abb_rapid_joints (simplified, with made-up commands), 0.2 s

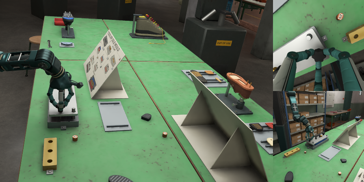R joints 67 26 78 31 -78 129, 320 -427 106, 0 0 -100, -96 27 0, 31, tips 0 -22 152, 21 12 152, -22 13 152. Torso joints 838. Base. Camera -485 -1200 746, 80 40 -44, 49 -86 11
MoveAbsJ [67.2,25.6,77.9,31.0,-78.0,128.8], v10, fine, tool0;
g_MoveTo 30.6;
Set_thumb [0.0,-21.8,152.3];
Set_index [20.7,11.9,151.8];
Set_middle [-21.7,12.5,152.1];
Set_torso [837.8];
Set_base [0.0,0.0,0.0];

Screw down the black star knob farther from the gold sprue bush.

MoveAbsJ [64.1,22.1,83.9,16.6,-69.5,154.8], v300, fine, tool0;
g_MoveTo 15.8;
Set_thumb [0.0,-15.8,150.3];
Set_index [13.7,7.9,148.8];
Set_middle [-14.7,8.5,149.1];
